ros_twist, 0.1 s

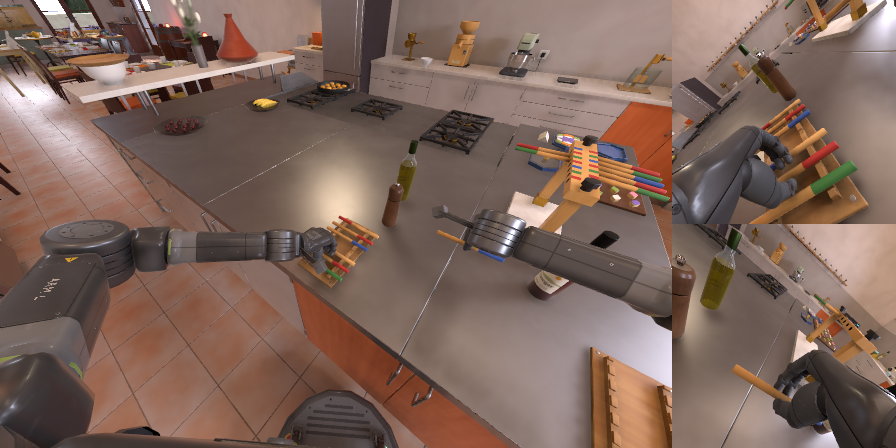R 482 -326 142, 16 -11 -98, 81 -56 19, 7, tips 14 35 124, 24 57 125, 6 58 125, -10 42 56, -22 41 51. L 498 62 38, 16 -11 -98, -81 56 -19, 19, tips 15 -29 124, 24 -64 125, 6 -64 125, -10 -40 66, -21 -39 59. Base. Head 4 45. Camera 74 4 605, 70 4 -71, 6 -100 0

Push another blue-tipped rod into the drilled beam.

right_twist: {linear: {x: 0.000, y: 0.000, z: 0.000}, angular: {x: 0.00, y: 0.00, z: 0.00}}
right_gripper: {position: 0.000}
right_thumb: {thumb_x: 0.000, thumb_y: 0.000, thumb_z: 0.000}
right_index: {index_x: 0.000, index_y: 0.000, index_z: 0.000}
right_middle: {middle_x: 0.000, middle_y: 0.000, middle_z: 0.000}
right_ring: {ring_x: 0.000, ring_y: 0.000, ring_z: 0.000}
right_little: {little_x: 0.000, little_y: 0.000, little_z: 0.000}
left_twist: {linear: {x: -0.007, y: -0.008, z: -0.014}, angular: {x: 0.00, y: 0.00, z: 0.00}}
left_gripper: {position: 0.019}
left_thumb: {thumb_x: 0.000, thumb_y: 0.000, thumb_z: 0.000}
left_index: {index_x: 0.000, index_y: 0.000, index_z: 0.000}
left_middle: {middle_x: 0.000, middle_y: 0.000, middle_z: 0.000}
left_ring: {ring_x: 0.000, ring_y: 0.000, ring_z: 0.000}
left_little: {little_x: 0.000, little_y: 0.000, little_z: 0.000}
cmd_vel: {linear: {x: 0.000, y: 0.000}, angular: {z: 0.00}}
head: {pan: 0.00, tilt: 0.00}
